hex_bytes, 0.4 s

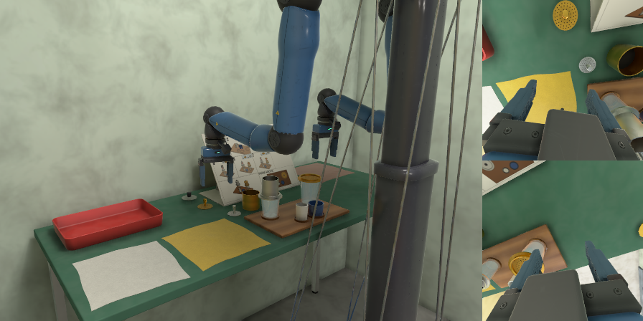R 327 370 1479, -1 100 0, 90 1 43, 76. L -91 410 1277, 0 100 -1, 95 0 30, 88. Base. Camera 552, 0 26 97, 100 1 0

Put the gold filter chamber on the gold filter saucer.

8E7C1182180B7E899430B93BA80825802809ADC113800800800
